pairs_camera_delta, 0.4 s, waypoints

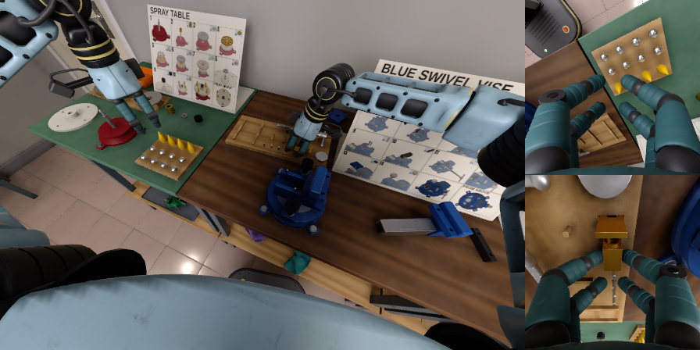R 101 -89 559, -23 47 85, -34 78 -52, 18, tips 18 -17 131, 19 17 131, -19 14 131, -19 -14 131. L -277 -125 415, 0 56 83, -66 -63 42, 16, tips 19 17 131, 19 -16 131, -19 -16 131, -19 16 131. Base. Camera 456, 0 -56 -83

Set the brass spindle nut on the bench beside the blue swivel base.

R: position x=+0 y=-4 z=-5 grip=-18 thumb thumb_x=+0 thumb_y=+14 thumb_z=-5 index index_x=+0 index_y=-23 index_z=-9 middle middle_x=+0 middle_y=-17 middle_z=-8 ring ring_x=+0 ring_y=+17 ring_z=-8 | L: thumb thumb_x=+0 thumb_y=-1 thumb_z=+0 index index_x=+0 index_y=+0 index_z=+0 middle middle_x=+0 middle_y=+0 middle_z=+0 ring ring_x=+0 ring_y=+0 ring_z=+0 | base forward=+0 left=+0 turn_left=+0.0
